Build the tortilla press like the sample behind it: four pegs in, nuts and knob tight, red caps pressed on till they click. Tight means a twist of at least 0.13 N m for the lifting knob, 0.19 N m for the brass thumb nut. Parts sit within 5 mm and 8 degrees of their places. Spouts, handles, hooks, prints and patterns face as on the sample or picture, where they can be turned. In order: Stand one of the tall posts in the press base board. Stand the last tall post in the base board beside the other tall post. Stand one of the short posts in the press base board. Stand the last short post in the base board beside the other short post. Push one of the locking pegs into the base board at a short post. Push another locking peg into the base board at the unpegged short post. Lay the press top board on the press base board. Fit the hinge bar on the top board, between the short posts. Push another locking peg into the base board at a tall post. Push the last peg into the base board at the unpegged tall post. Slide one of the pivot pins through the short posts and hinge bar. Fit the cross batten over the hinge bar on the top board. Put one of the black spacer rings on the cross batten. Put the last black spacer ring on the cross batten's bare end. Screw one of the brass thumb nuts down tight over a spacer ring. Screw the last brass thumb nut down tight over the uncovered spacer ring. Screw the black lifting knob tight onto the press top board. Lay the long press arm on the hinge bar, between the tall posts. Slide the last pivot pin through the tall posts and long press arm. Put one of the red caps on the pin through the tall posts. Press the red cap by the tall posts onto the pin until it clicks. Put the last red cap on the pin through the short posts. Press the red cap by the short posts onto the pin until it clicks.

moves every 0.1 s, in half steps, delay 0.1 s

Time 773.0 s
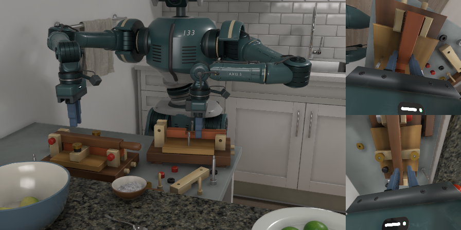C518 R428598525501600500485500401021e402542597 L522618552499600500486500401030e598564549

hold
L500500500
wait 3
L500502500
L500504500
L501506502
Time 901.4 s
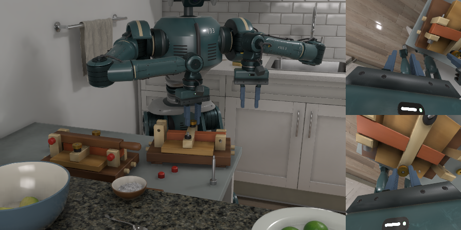C518 R518613567501600500406501465027e444564554 L567597566500600499401500510035e629558605

R499504498501618502500
R496504498501616502500
R496502498498596501500
R496502498498570501505
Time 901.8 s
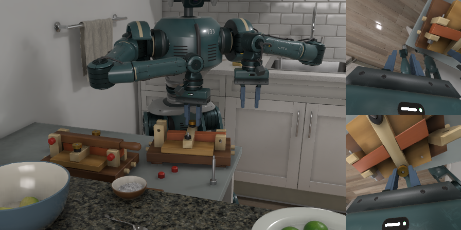C518 R519614567501600501411500546027e444566554 L567597566500600499401500510035e629558605

R494502499501540502500
R496502501501516502505
R496502501
L500500500
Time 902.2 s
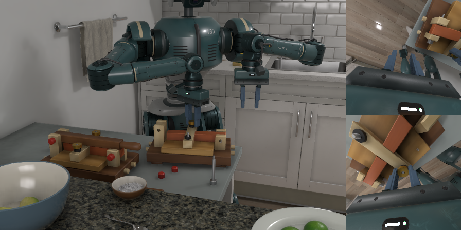C518 R519614567501600500430500572027e444567554 L567597566500600499401500510035e629558605

hold
hold
R496502501500524500500
R496502501500542500500
R496502501501532502500
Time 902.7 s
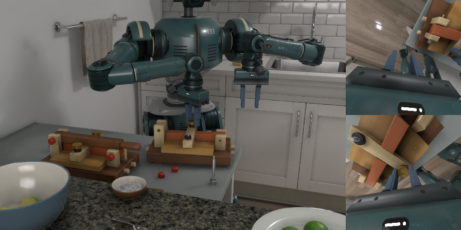C518 R519614567501600500438501578028e444567554 L567597566500600499401500510035e629558605

hold
hold
R498502501501502502510
R500502500501502502508
